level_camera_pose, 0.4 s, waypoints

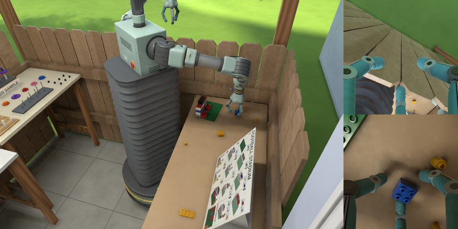R 374 995 1213, 0 100 0, 98 0 -21, 56, tips 0 -33 147, 36 21 149, -29 17 147. L -29 537 1659, -1 100 0, 75 1 67, 60, tips 0 38 146, 33 -19 147, -33 -19 147. Base. Camera 1014, -3 64 77, 100 5 0
R593749553500600500598500479056t500500500i500500500m500500500 L493634665499600500575501567060t500500500i500500500m500500500 B500500500

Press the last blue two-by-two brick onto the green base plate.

R593750553499600499598501478028t500513500i483491498m510494500 L493634665499600500574500567060t500499500i500500499 B500501500
